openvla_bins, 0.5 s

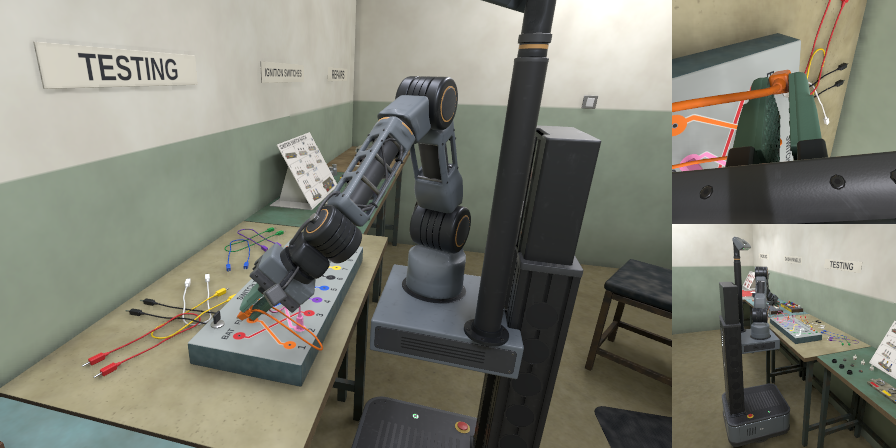R -141 138 698, -72 64 25, -69 -67 -26, 11. Base. Camera 532, 2 -94 -34

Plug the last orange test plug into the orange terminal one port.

142 118 136 79 181 136 0 128 128 128
